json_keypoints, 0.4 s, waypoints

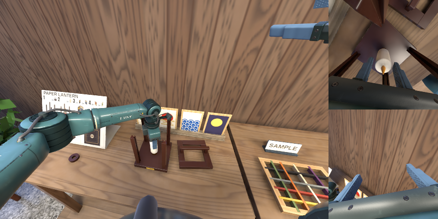R 405 -333 609, 97 24 -7, 25 -88 41, 110. L 503 0 112, -1 1 -100, -99 -17 0, 48. Base. Camera 116 -10 607, 79 -9 -61, -11 -99 0
{"right": {"points": [288.5, -362.0, 617.6, 388.5, -276.0, 582.5, 420.8, -390.1, 635.9]}, "left": {"points": [503.5, -1.7, 231.8, 469.2, -5.8, 111.9, 536.6, 5.5, 111.7]}, "base": [0.0, 0.0, 0.000]}

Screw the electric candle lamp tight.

{"right": {"points": [288.4, -362.2, 617.8, 388.4, -276.2, 582.7, 420.7, -390.3, 636.1]}, "left": {"points": [503.7, -0.4, 231.7, 484.5, -28.5, 111.6, 521.1, 29.2, 111.7]}}
